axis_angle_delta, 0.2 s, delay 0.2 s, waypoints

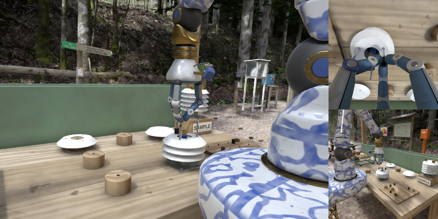R 369 37 150, 0 0 -100, 50 87 0, 7, tips 0 -10 145, 10 6 146, -11 6 146. Camera -109 438 266, 80 -57 -16, -58 -82 4

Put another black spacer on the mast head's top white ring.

position: 0.0 0.0 -0.2; rotation: 0.24 0.69 0.69 0.5; gripper: 0.0; thumb: 0.0 1.1 -0.6; index: -1.5 -0.7 -0.8; middle: 1.6 -1.0 -1.0
